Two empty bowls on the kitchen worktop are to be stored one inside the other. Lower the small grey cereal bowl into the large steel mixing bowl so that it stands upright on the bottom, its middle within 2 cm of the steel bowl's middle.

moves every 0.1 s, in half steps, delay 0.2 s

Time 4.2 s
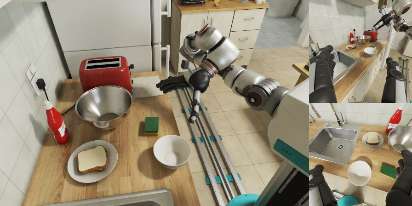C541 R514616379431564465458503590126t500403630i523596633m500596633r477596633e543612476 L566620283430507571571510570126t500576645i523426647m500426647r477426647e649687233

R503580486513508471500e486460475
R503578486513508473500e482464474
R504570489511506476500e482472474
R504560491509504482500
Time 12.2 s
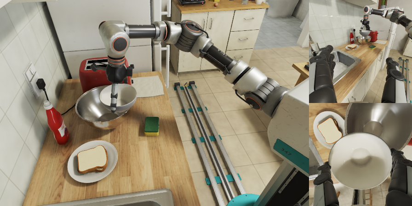C541 R456627414488599500507501600126t500418641i523576645m500581642r477580643e532587456 L566620284430507571571510570126t500576645i523426647m500426647r477426647e649687233

R440514556503510503500e476510474
R451518545504508501500
R464524533
R475522520501502503500
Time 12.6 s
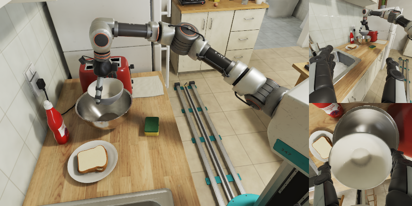C541 R444630425488599501514501599126t500418641i523576645m500581642r477580643e529588451 L566620284430507571571510570126t500576645i523426647m500426647r477426647e649687233

R488512510
R497502503
hold
hold
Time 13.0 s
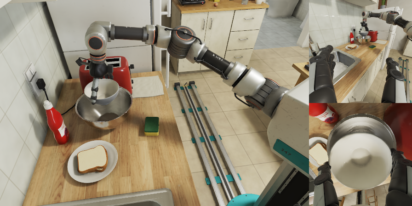C541 R439634429487599502516500599126t500418641i523576645m500581642r477580643e526590448 L566620284430507571571510570126t500576645i523426647m500426647r477426647e649687233

R502518501
R502538501
R500556500i500487504m500484506r500488504
R502566501
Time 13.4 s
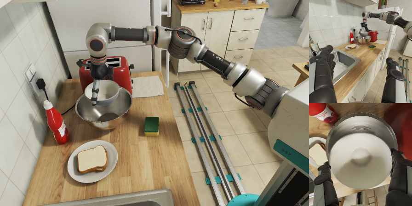C541 R439637429487599502516500599126t500418641i523576645m500581642r477580643e526591449 L566620283430507571571510570126t500576645i523426647m500426647r477426647e649687233

R502570501
R502568501
R500560500500500500500
R500552500
